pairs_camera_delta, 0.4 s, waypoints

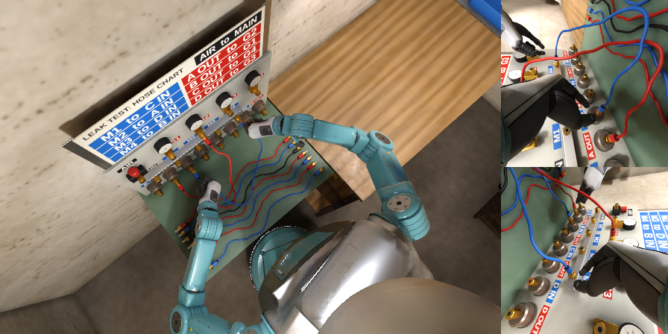R 7 -155 1093, -26 -44 86, -93 37 -10, 4, tips 15 33 124, 16 60 125, 6 44 74. L -178 70 1128, -60 -19 78, -53 82 -21, 7, tips 15 -31 124, 16 -62 125, 6 -43 74. Base. Camera 2104, 0 -25 -97

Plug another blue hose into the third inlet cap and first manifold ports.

R: position x=+78 y=+25 z=+36 rotation rx=+0.8 ry=+6.3 rz=+25.9 grip=+3 thumb thumb_x=+0 thumb_y=-2 thumb_z=+1 index index_x=+0 index_y=+3 index_z=+1 middle middle_x=+0 middle_y=+0 middle_z=+1 | L: position x=-17 y=+58 z=-11 rotation rx=+0.3 ry=-7.1 rz=-25.6 grip=-1 thumb thumb_x=-1 thumb_y=+0 thumb_z=+1 index index_x=-1 index_y=+0 index_z=+0 middle middle_x=+0 middle_y=+0 middle_z=+1 | base forward=+0 left=+0 turn_left=+0.0
